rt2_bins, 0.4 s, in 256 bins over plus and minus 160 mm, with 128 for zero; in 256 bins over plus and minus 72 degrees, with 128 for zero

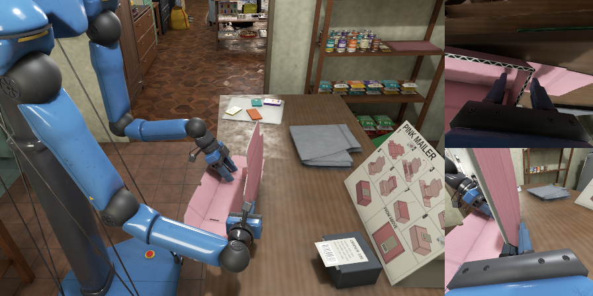R 552 -129 884, 22 96 -18, 98 -20 9, 6. L 491 97 829, 56 -13 -82, 23 97 0, 50. Base. Camera 504 -820 1571, -4 83 -56, 100 3 -2

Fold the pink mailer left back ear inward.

0 121 130 128 126 118 128 254 162 120 127 128 128 128 120 128 128 128
